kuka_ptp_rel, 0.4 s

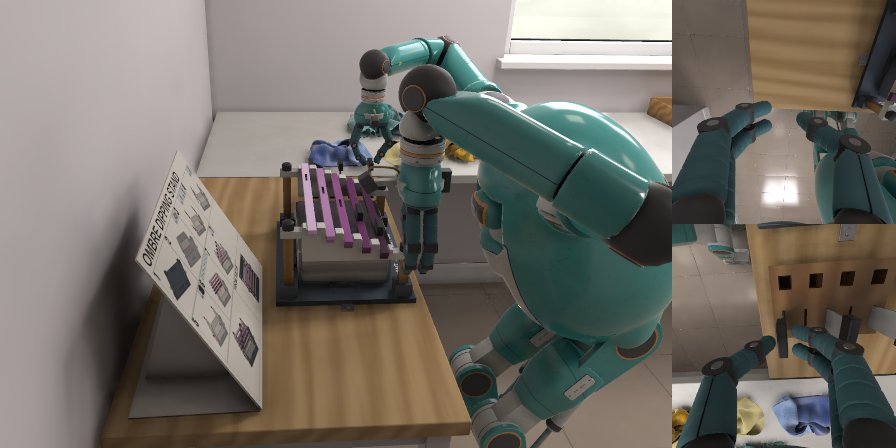R joints 121 112 -78 133 -69 90 -132, 357 -337 123, 0 0 -100, 100 0 0, 18, tips 0 -18 146, 12 17 147, -12 17 147. L joints 136 108 -78 115 -63 108 -48, 388 367 229, 0 0 -100, 1 -100 0, 27, tips 0 23 146, 12 -22 147, -12 -21 146. Torso joints 356. Base. Camera 562 1111 648, -8 -89 -44, -100 7 3

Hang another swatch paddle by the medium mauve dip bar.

R: PTP_REL {A1 -0.58, A2 -0.03, A3 -0.33, A4 0.27, A5 -0.60, A6 -0.75, A7 0.05}
R: GRIP(11.9)
R: SET_thumb({thumb_x 0.0, thumb_y 4.1, thumb_z 0.0})
R: SET_index({index_x 0.0, index_y -5.5, index_z 0.6})
R: SET_middle({middle_x 0.0, middle_y -5.8, middle_z 0.4})
L: GRIP(27.2)
